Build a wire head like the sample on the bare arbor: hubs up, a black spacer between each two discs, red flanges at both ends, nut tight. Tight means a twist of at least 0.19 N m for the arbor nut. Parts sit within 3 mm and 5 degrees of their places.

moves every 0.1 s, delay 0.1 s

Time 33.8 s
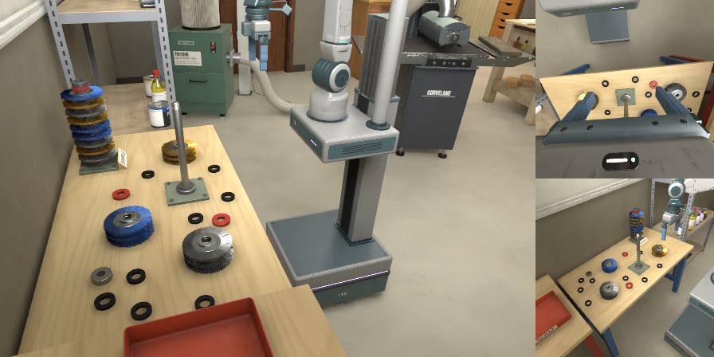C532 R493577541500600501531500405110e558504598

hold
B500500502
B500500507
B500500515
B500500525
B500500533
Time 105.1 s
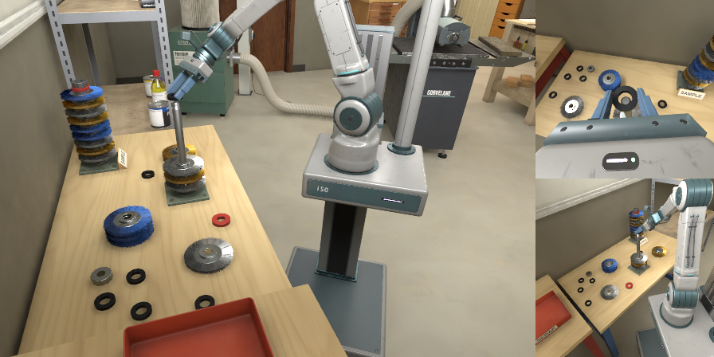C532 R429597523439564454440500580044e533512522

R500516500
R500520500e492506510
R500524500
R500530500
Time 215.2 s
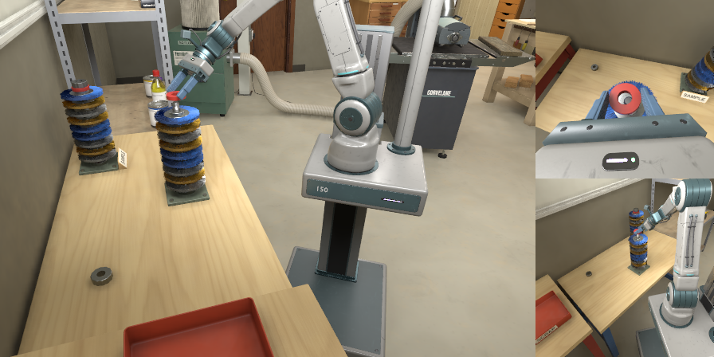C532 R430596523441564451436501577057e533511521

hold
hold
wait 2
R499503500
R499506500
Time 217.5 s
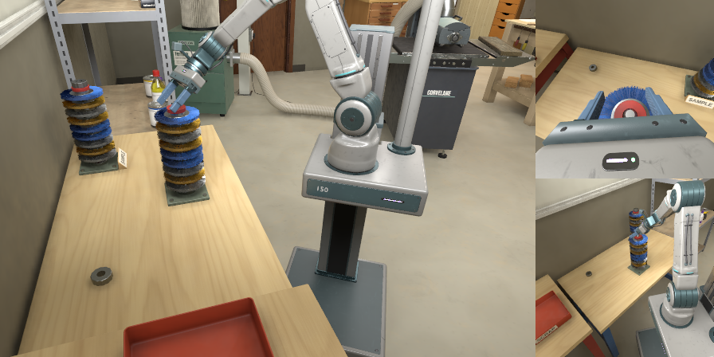C532 R423602515442565450435500576074e526515521

R489510445500496500500e489504492
R489518447500496500500
R487525450500495500500
R486530451500495500500
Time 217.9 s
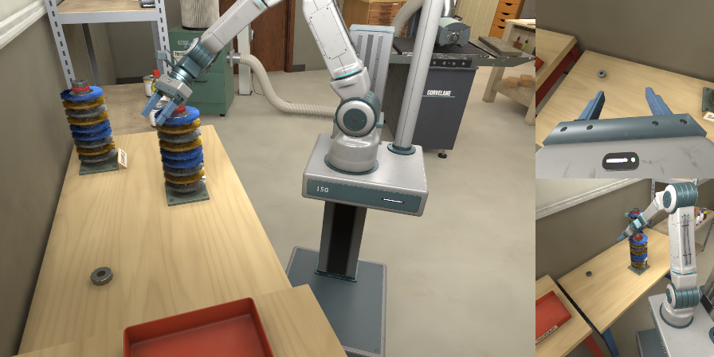C532 R418605493445565448431500572074e521516517

R485534454500495500500
R485536457500495501500
R485537458499495501500
R485538459499495500500
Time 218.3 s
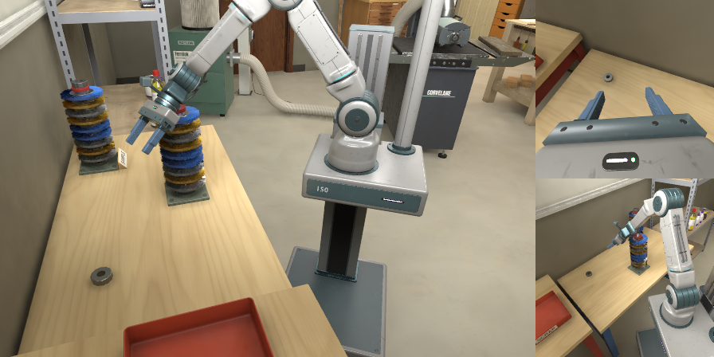C532 R412618474449565444426500567074e508524515

R485538459500495500500
R486539459500494500500
R487539460500494500500e468536491
R487540460500495500500
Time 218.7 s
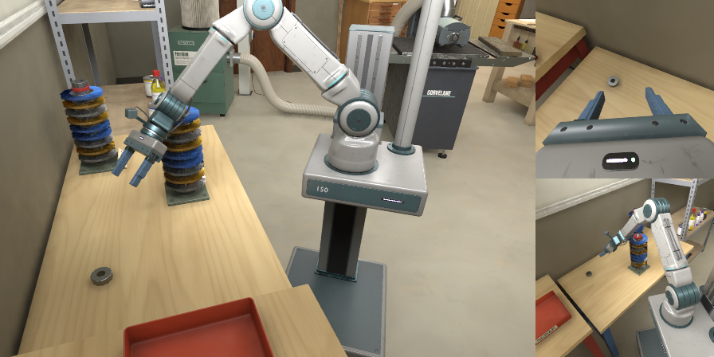C532 R406634457454565440421501561074e494536512

R486539460500496501500
R487539459500496501500
R487540460500495500500
R488540461500495500500
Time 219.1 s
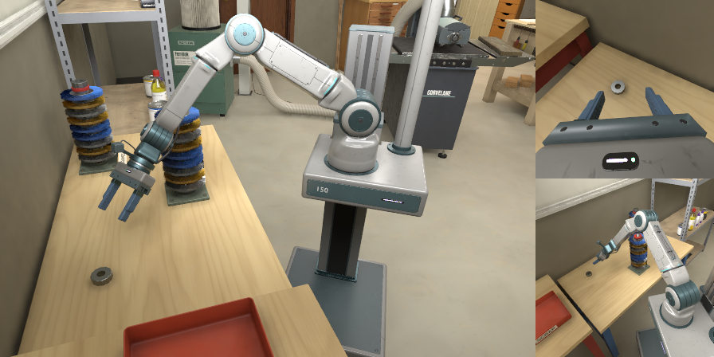C532 R401648443457565437417500556074e483551506

R489539462499496501500
R490536465499497501500
R492527474
R495517482500498500500
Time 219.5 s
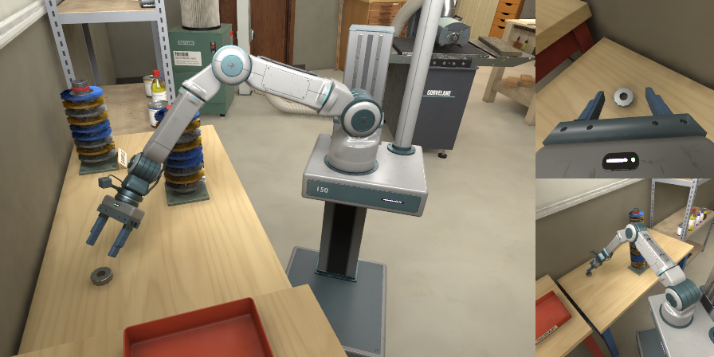C532 R396666426462564434414501551074e475569496

R498507492
hold
hold
R500500501
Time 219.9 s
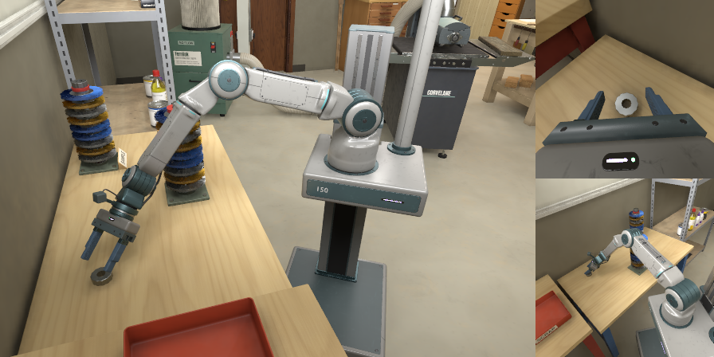C532 R395670421463564433413501549074e474574491

hold
R500506500
R500516500
R500524500
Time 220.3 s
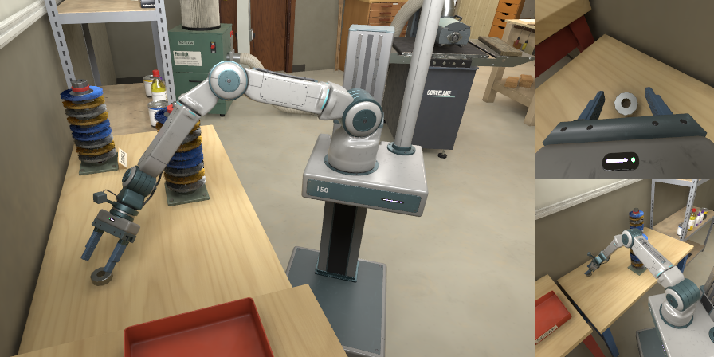C532 R395672421463564433413501549074e474575492

R500524500
R500517500
R500510500
hold
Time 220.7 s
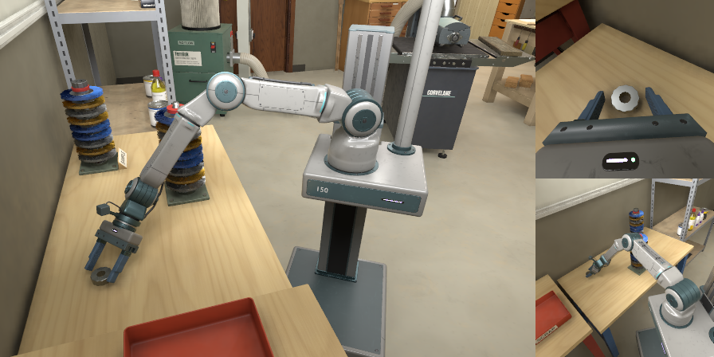C532 R394680421463564433413501549074e472582492

R500501500
hold
R500500500500500500460
hold
hold
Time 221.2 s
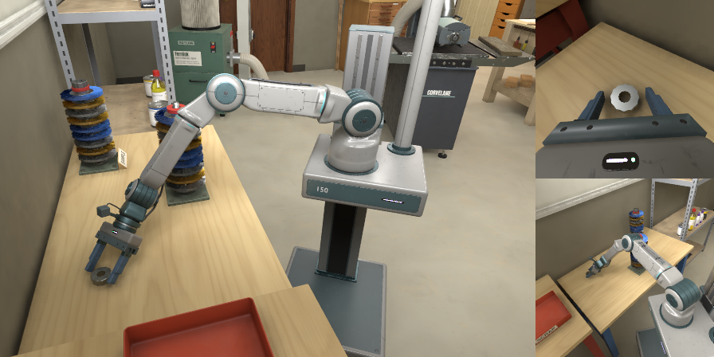C532 R394681421463564433413501549071e472583492

hold
R501497502500500500490
R502491506500501500490
R502480514500501500490
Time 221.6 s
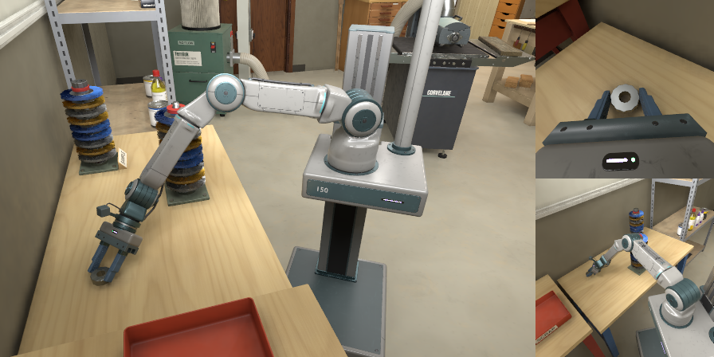C532 R394681421463564433413501549051e472583492

R504467523
R506458529501501500500
R508454533501502500500
R508453534500502500500
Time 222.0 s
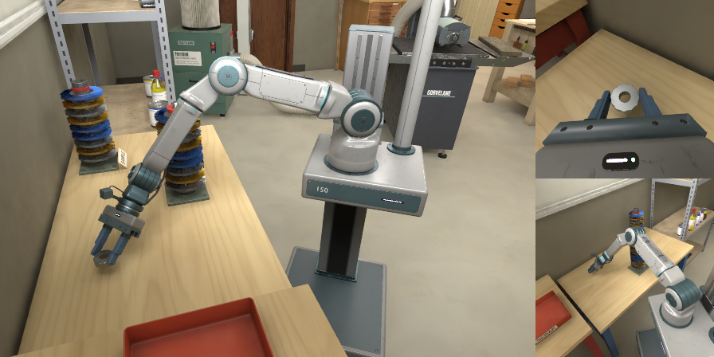C532 R396670429462565434414500550051e474571498

R509453535500502500500
R509454535500502500500
R511454535500503500500
R511455536500503500500
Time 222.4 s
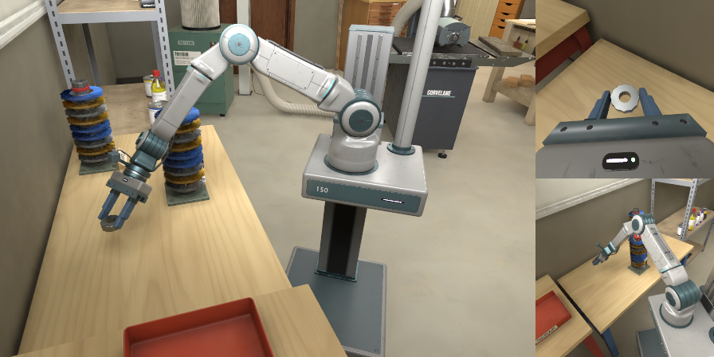C532 R399654441460565435415500553051e482553506

R512455537500503500500
R513457537500503500500
R514458538500504499500
R514459539500504500500
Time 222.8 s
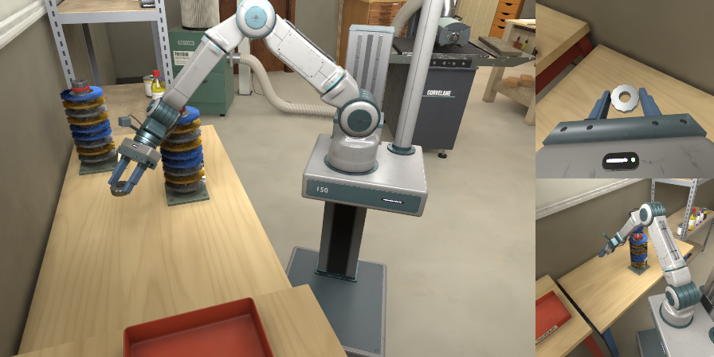C532 R404636456457565437417500556051e493537511

R514459540500504500500
R515461541499504500500
R516462542499504500500
R516464543500504500500e531478510
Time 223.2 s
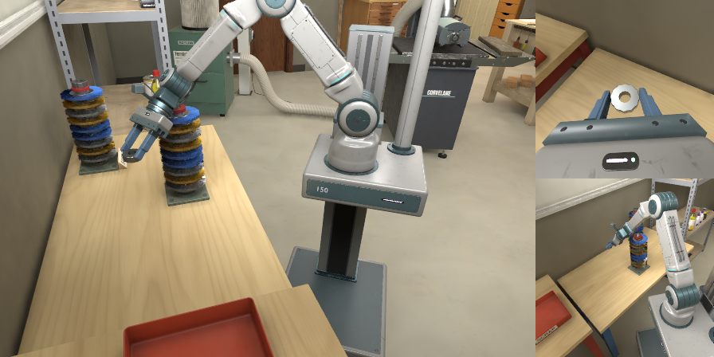C532 R409620472454565440421500561051e506525514

R516464543500504500500
R517466544500504500500
R518468545499504500500
R518471547499505501500
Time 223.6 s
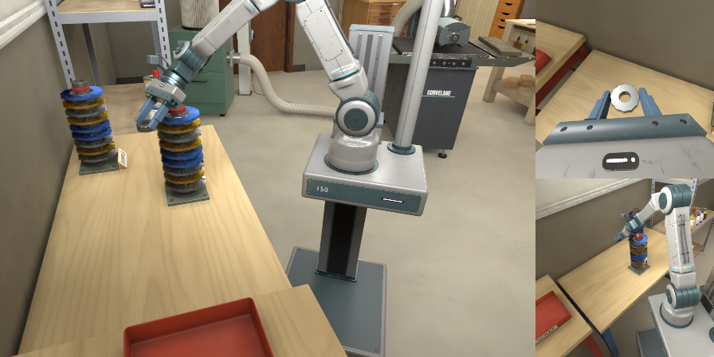C532 R417604491450565443425500566051e519517517

R518475549500505501500
R519483549500504500500
R518492549500504500500
R515500542500504500500
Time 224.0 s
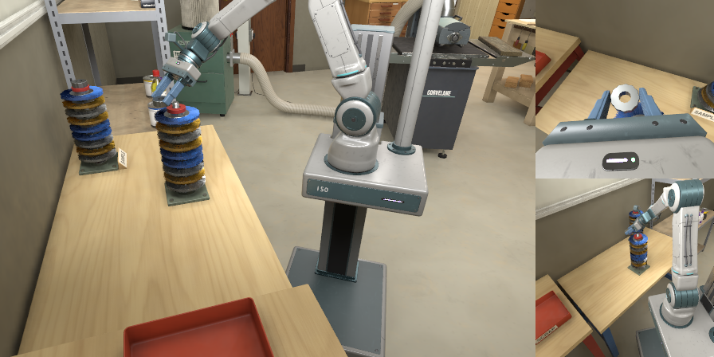C532 R424594510446564446429500571051e528513519

R511504530500503500500
R507504516
R503503506
hold
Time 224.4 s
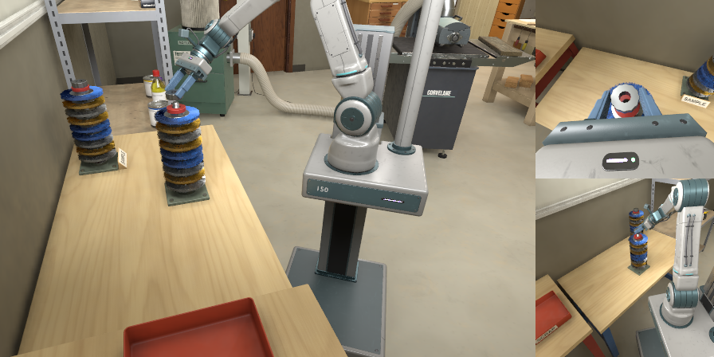C532 R429595523444564448432500574051e530512521

hold
hold
R499503499
R499507499
R499510499
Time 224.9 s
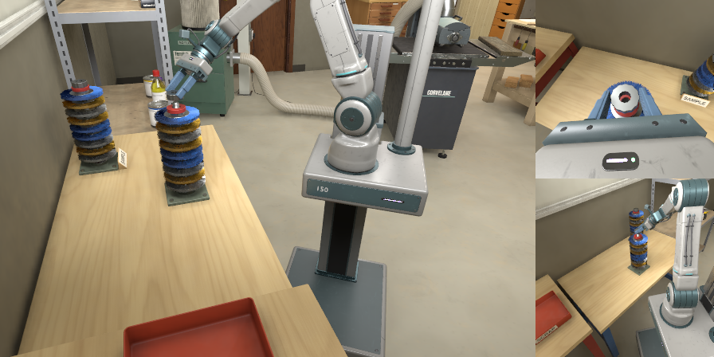C532 R429595523444564448432500574051e530513522

R500511500500500500519
R500507500
hold
hold
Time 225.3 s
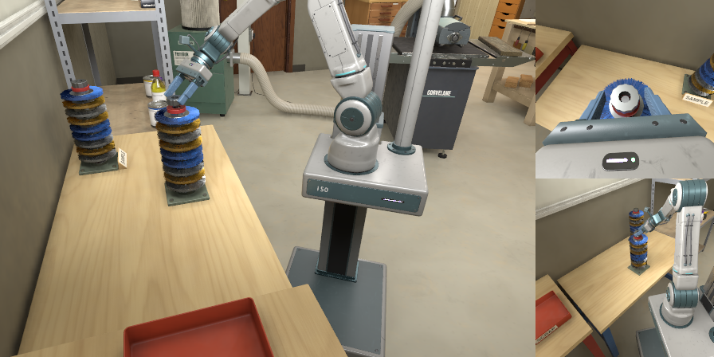C532 R429600523444564448432500573070e528514523

hold
R501500501503497497500
R502500501506493494500
R501501500510490490500
R501502499514488487500
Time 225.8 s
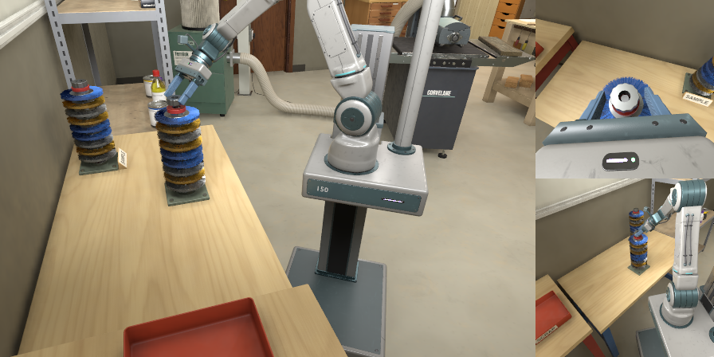C532 R429600523448568448429500571070e527514522

R501502500520484484500e485506492
R502501501524480484500
R502502502527472486500
R502502501528465488500
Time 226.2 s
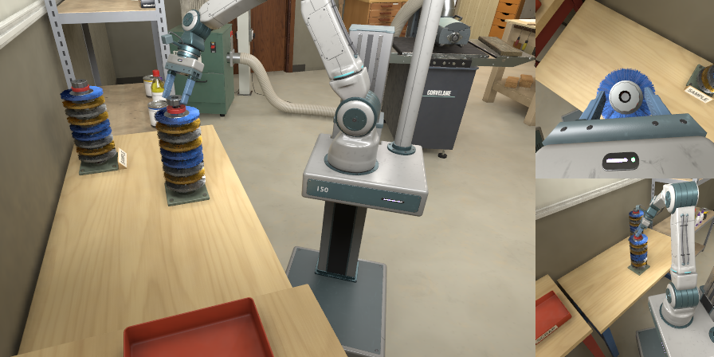C532 R430600524474588459416500554070e521516519

R502503501527456492500
R501502502524449497500
R501501502518443501500
R501500502513439503500
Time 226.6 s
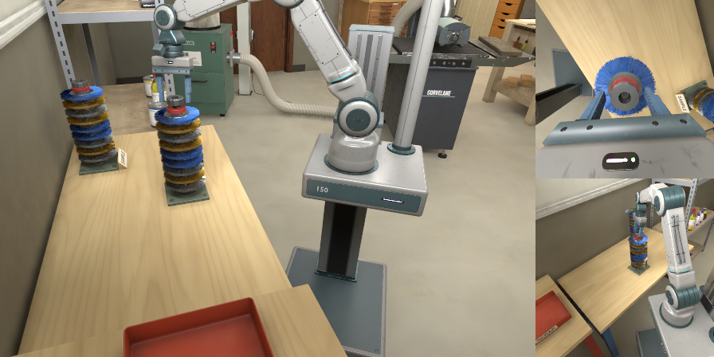C532 R430601524500599488400500498070e513520513

R501501501506437503500e504498507
R500500501502437501500
R499500501500437500500
R500500500500437500500
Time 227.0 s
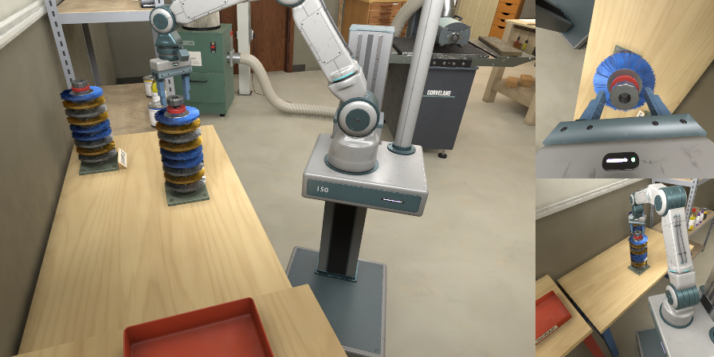C532 R430601525500600500436500423070e514520515

R500500499500437500500
R500500500500437500500e502502514
R500500500500436500500
R500500500500436500500
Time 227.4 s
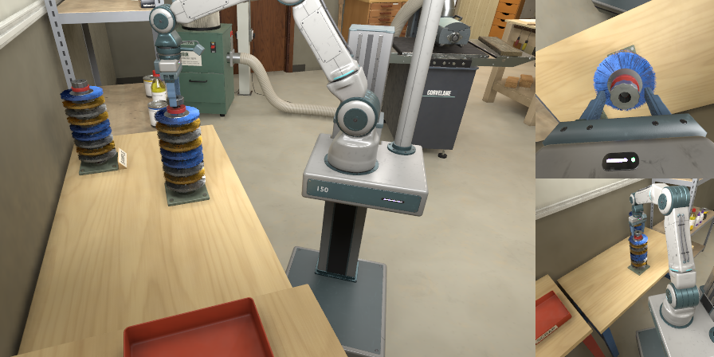C532 R430601525501600500519500402070e514520519

R501499499500437500500
R500500499500437500500
R500500501500437500500e501503516
R500500501500437500500
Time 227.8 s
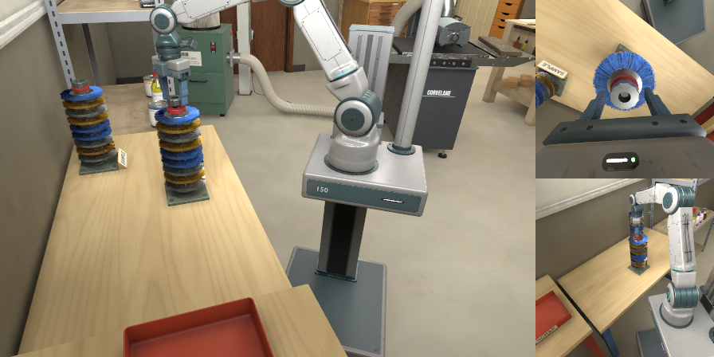C532 R430601525501600500582500443070e515521524

R500500500500437500500
R500500499500436500500
R500500499500436500500
R500500501500439500500e501507518
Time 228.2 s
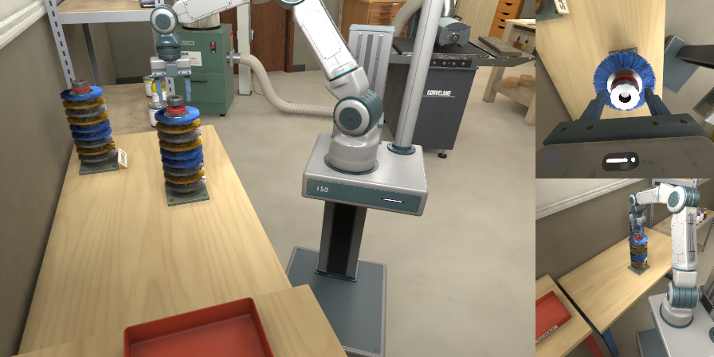C532 R430601525500600501593499537070e515522530

R500500500500452500500
R500500500500467500500
R500500500500482500500
hold
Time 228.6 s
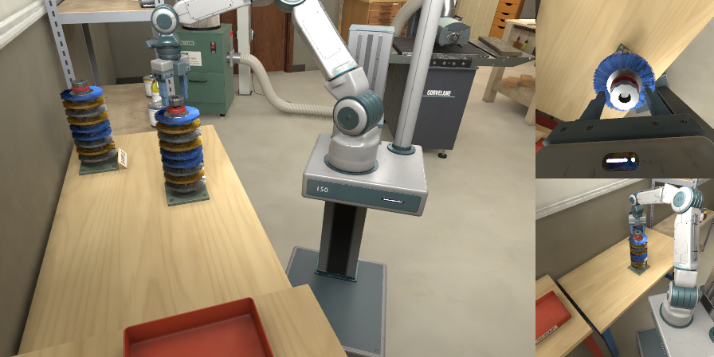C532 R430601525500600501548499588070e515525535

hold
hold
R500500499500501500464
hold
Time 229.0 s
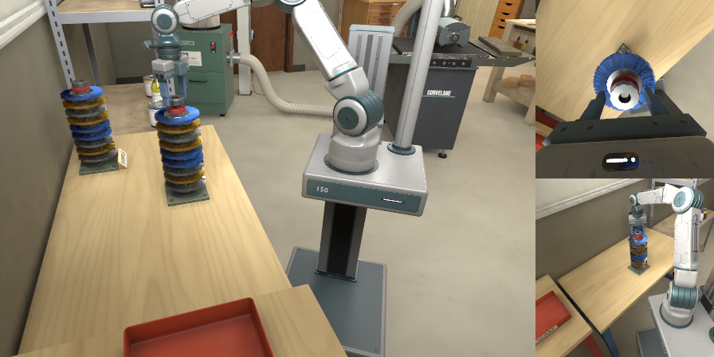C532 R430601525500600501543499590070e515525536

hold
hold
R500500500499504500500
R500500500499524500500
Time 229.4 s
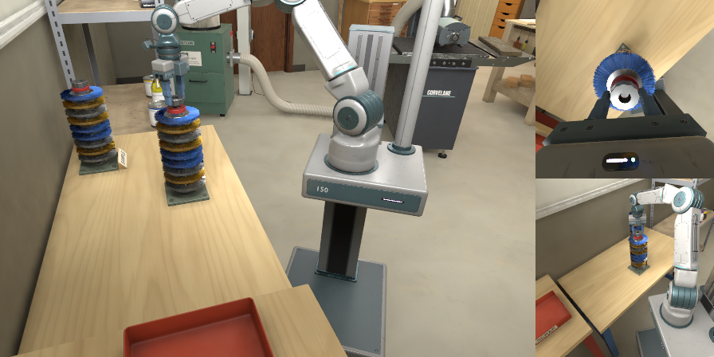C532 R430601525500600501543499590051e515525536

R500501500500546500500
R500501500500559500500
R500501500500562500500
R500501500500562500500e501495487
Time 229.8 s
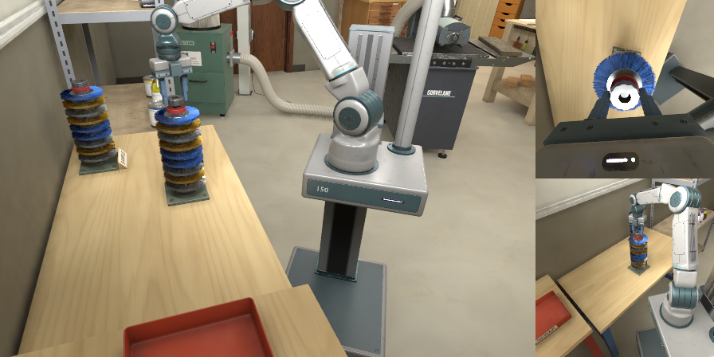C532 R430601525501600500588499548051e515523532

R500501500500562500500
R500500500500562500500
R500500500500562500500
R500500500500562500500
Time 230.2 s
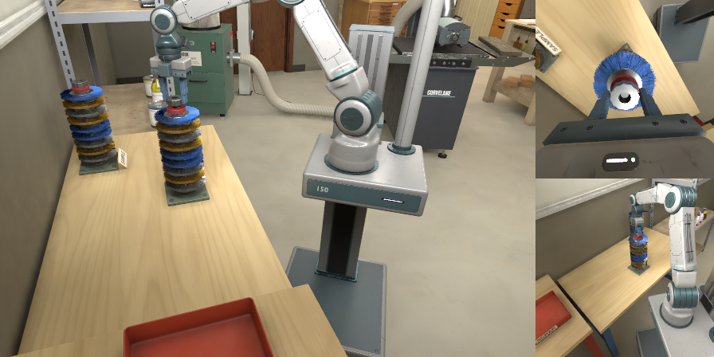C532 R430602525501600500593499464051e515521526

R500500500500562500500e499498490
R500500500500562500500
R500500500500562500500
R500500500500562500500
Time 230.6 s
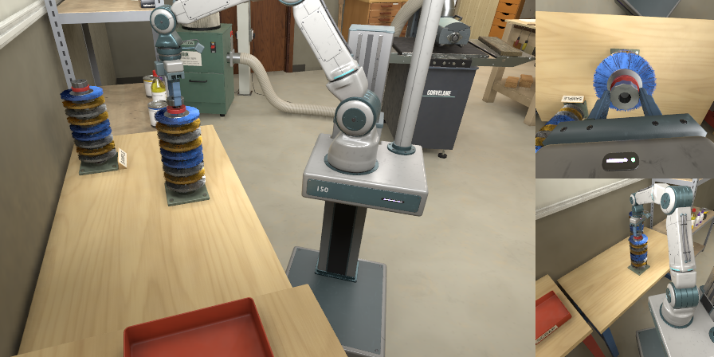C532 R430602525500600500534500406051e515520521

R500500500500562500500
R500500500500562500500
R500500500500563500500e498500491
R500500500500563500500
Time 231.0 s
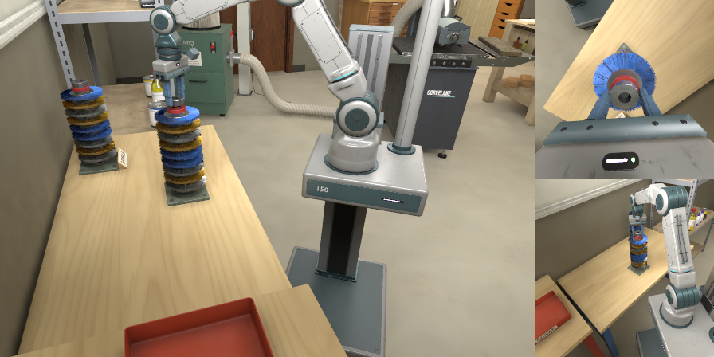C532 R430602525500600500451500413051e514520515

R500500500500562500500
R500500500500562500500
R500500500500562500500
R500500500500562500500e498501491
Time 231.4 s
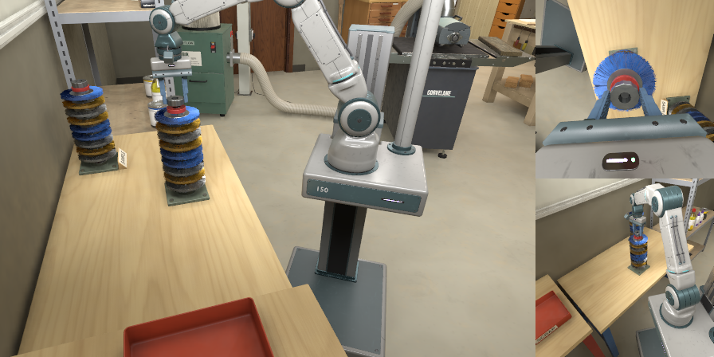C532 R430602525500600500402500481051e514520511

R500500500500562500500
R500500500500562500500
R500500500500562500500
R500500500500562500500
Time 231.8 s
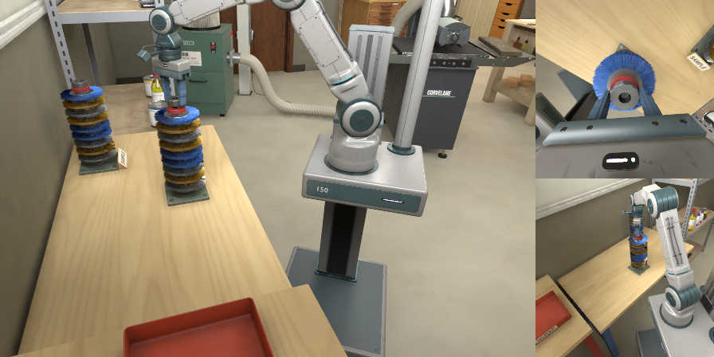C532 R430602525500600500422500562051e513520507

R500500500500558500500
R500500500500539500500e499500496
hold
hold
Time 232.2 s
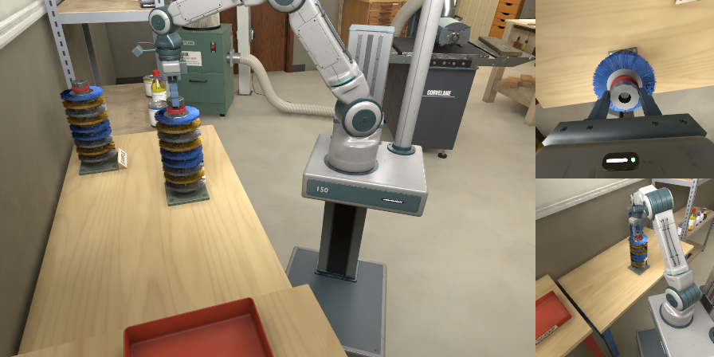C532 R430602525501600500475500597051e512521503

hold
R500499500500500500510
R500499500500500500509
hold
hold
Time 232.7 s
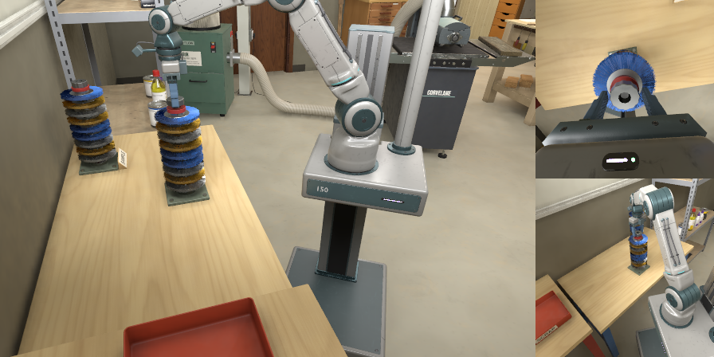C532 R430602525501600500477500597060e512520503

R500500500500486500524
R500501500500463500500
R500500500500444500500
R500500500500436500500
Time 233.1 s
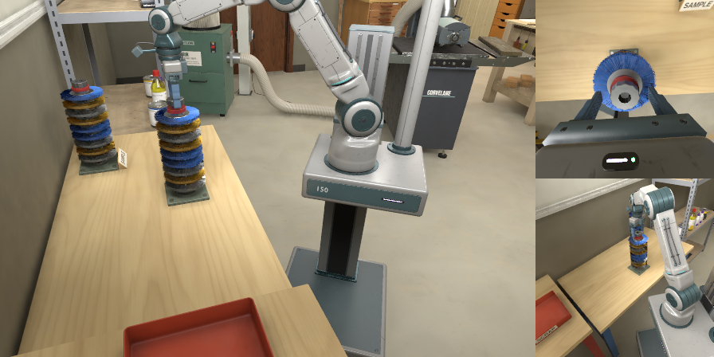C532 R430602525500600500457500590084e512520504

R500500500500435500500
R501500500500435500500
R501500500500435500500e502500514
R500500500500436500500
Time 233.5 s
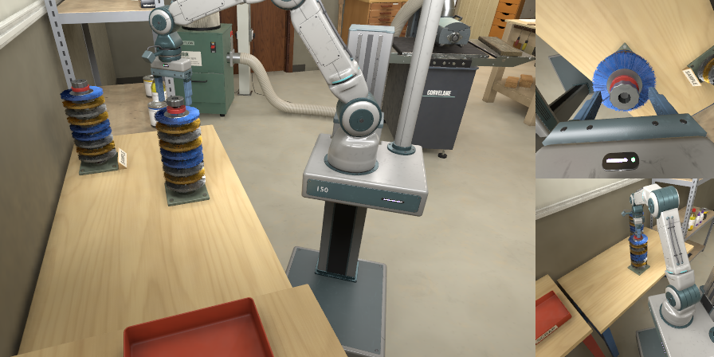C532 R430602525500600500403500523084e513520508

R500500501500436500500
R500499500500435500500
R501500499500435499500
R500500500500435500500e501501514
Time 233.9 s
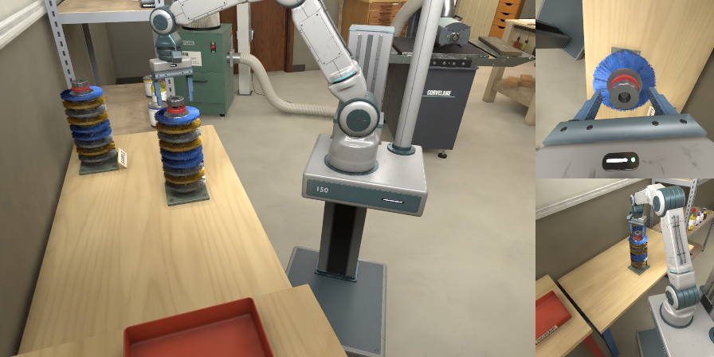C532 R430602525500600500415500448084e514520513

R500500500500436500500
R500500501500436500500
R500500499500435500500
R500500499500435500500e501502515
